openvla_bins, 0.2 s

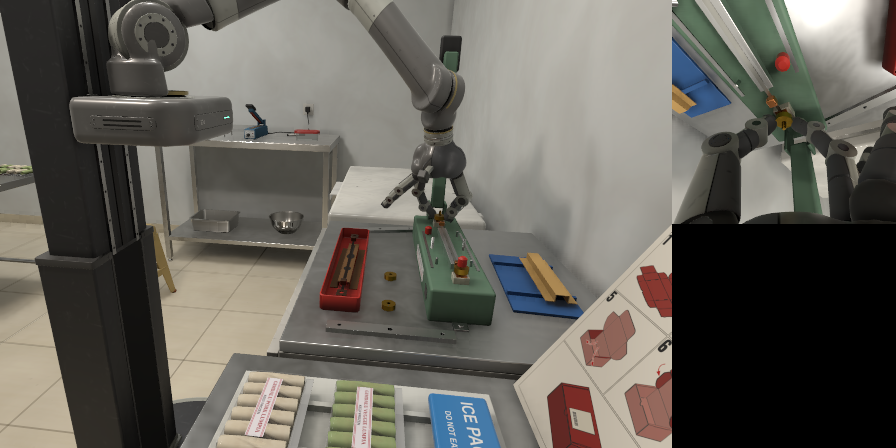R 242 -30 965, 16 82 54, -82 -20 54, 19, tips 0 -22 177, 30 125 157, 0 20 179, -30 123 158. Base. Camera 366, 3 -95 -32

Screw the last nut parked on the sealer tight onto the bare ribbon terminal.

128 126 128 127 182 148 6 128 128 127 128 128 128 128 129 127 128 128 128 128 128 128
